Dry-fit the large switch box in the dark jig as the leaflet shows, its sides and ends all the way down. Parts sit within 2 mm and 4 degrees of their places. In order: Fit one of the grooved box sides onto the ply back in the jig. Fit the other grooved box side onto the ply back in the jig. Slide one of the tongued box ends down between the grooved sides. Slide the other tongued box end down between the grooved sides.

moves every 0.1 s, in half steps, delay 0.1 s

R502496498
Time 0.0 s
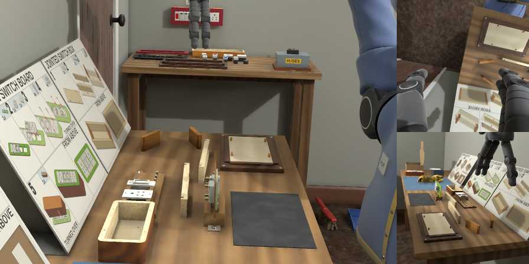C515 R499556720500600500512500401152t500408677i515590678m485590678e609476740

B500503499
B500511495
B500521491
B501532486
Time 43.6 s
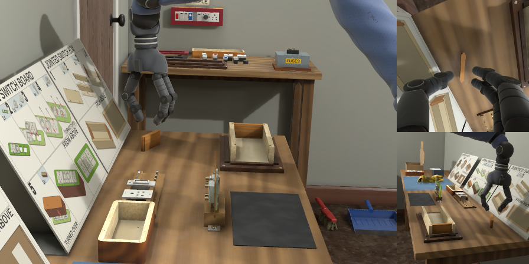C515 R470603674506600497590493457039t500468676i515530678m485531678e576500665

R506524499
R505538502t500505500i500496500m500495500
R505544502t500506500i500494500m500495500
R504542498500502500500t500506500i500494500m500495500
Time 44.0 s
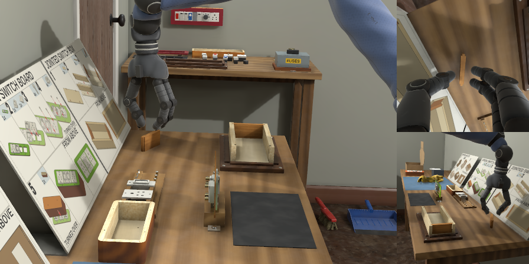C515 R470608675506600497590493457031t500472677i515527678m485526678e576502667

R501532497t500506500i500495500m500495500
R502520499t500506500i500494500m500495500
R504510498t500506500i500494500m500495500
R503504497t500506500i500494500m500495500
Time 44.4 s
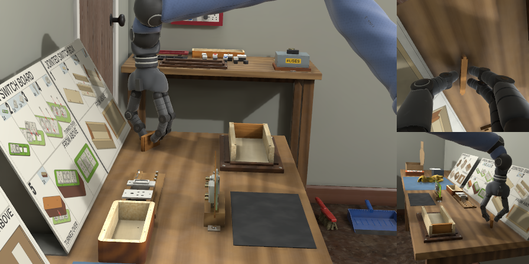C515 R470616675507600497590493456018t500480677i515520678m485520678e576505670

R501502497t500506500i500494500m500495500
Rt500503500i500494500m500495500
Rt500506497i500495498m500496498
Rt500516492i500488494m500488495
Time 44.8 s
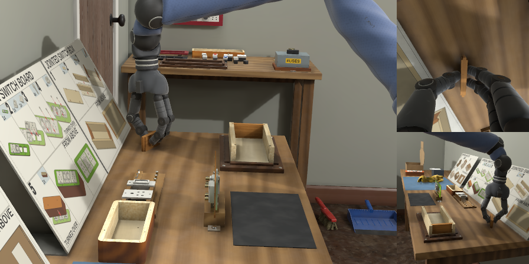C515 R470617675506600497590493456009t500485678i515515679m485516679e576506671

Rt500525486i500481490m500481491
Rt500527486i500479490m500479491
hold
Rm500479491
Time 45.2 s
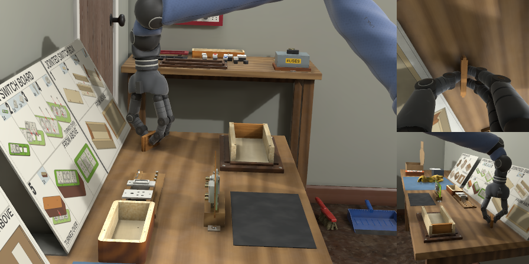C515 R470617675507600497590493456006t500487676i515514678m485515678e576506671

hold
R501494497
R501482497
R502464499
R504434498
R508410494500502500500e505472473
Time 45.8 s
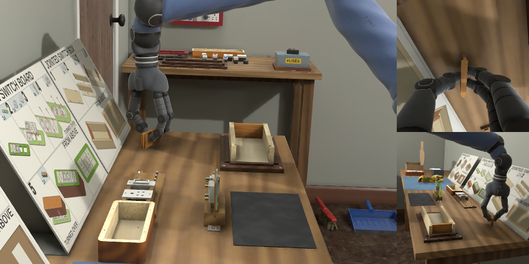C515 R470614675506600497590493456005t500487676i515514678m485515678e576504669

R527402483498512501500
R554410473498526501500
R586442461497544503500
R605476450495560504500
